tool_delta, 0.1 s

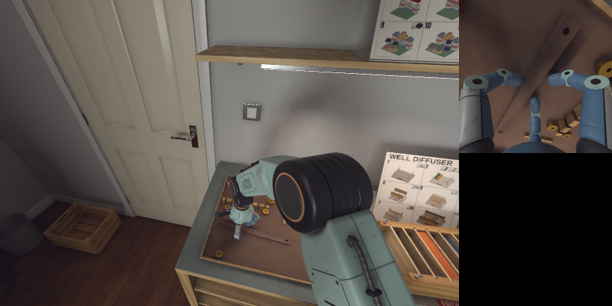R 46 699 420, 1 100 1, 28 -1 96, 45, tips 0 -31 132, 26 15 133, -27 15 133. Base. Camera 1573, 0 60 80, 100 0 0

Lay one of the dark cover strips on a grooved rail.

R500500508500500500501t500500500i500500500m500500500
